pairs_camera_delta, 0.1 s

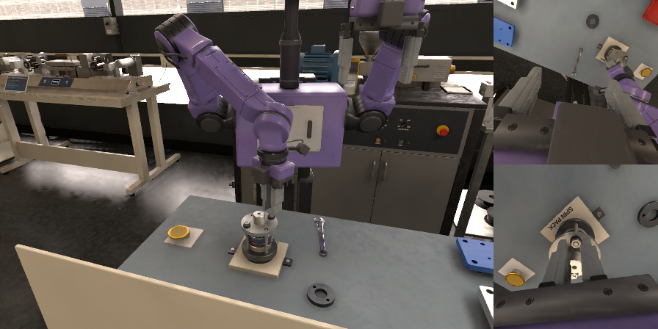R 62 101 772, 2 91 42, 65 30 -70, 19. L 220 -153 546, 2 91 41, -100 -1 7, 94. Base. Camera 557, -2 -91 -41

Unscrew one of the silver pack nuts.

R: position x=+0 y=+13 z=+5 rotation rx=+0.7 ry=+26.4 rz=+12.0 | L: position x=+0 y=+0 z=+0 | base forward=+0 left=+0 turn_left=+0.0
